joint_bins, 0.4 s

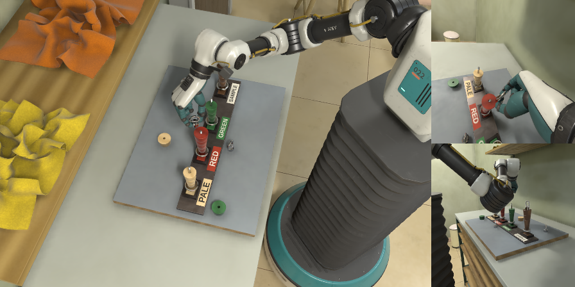R joints 11 44 114 53 -78 24, 480 -331 205, -1 30 -95, 100 2 0, 8, tips 15 29 124, 16 60 126, 6 44 65, -10 42 58, -22 41 53. Torso joints 442. Base. Camera 754 261 1162, -26 -44 -86, -86 50 0

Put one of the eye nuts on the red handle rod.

125 124 139 122 123 135 0 127 126 129 128 130 129 128 128 128 128 128 128 128 128 128 128 128 128 128
